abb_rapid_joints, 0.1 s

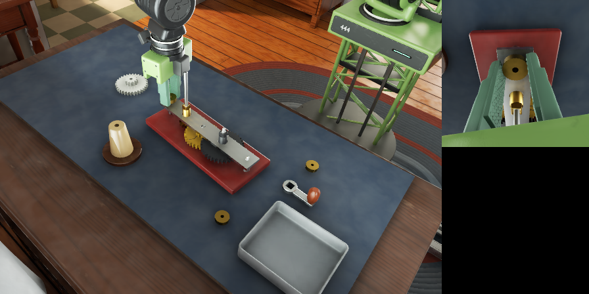R joints 7 44 95 0 41 -111, 906 -109 69, 0 0 -100, -97 -23 0, 26. Torso joints 583. Camera 1302 413 606, -51 -46 -73, -71 71 5
MoveAbsJ [7.4,44.1,94.6,0.0,41.1,-110.6], vmax, fine, tool0;
g_MoveTo 26.4;
Set_torso [582.5];

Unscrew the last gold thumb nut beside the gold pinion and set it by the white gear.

MoveAbsJ [7.4,44.1,94.6,0.1,41.2,-130.7], vmax, fine, tool0;
g_MoveTo 21.7;
